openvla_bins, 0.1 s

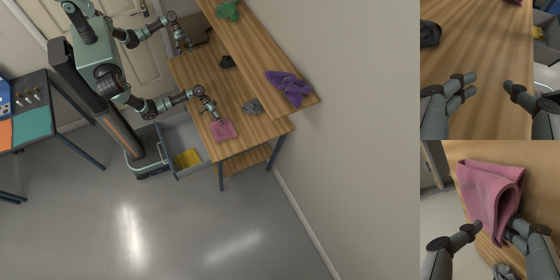R 66 -115 1506, 57 76 31, -20 -24 95, 21, tips 0 -20 146, 12 18 147, -12 18 147. L -164 -623 1694, 39 87 31, -82 48 -31, 39, tips 0 29 146, 12 -28 146, -12 -28 146. Base. Camera 2148, -6 -44 -90

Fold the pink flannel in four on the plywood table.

128 128 127 128 128 128 41 128 128 128 128 128 128 128 128 128 128 128 128 128 128 128 81 128 128 128 128 128 128 128 128 128 128 128 128
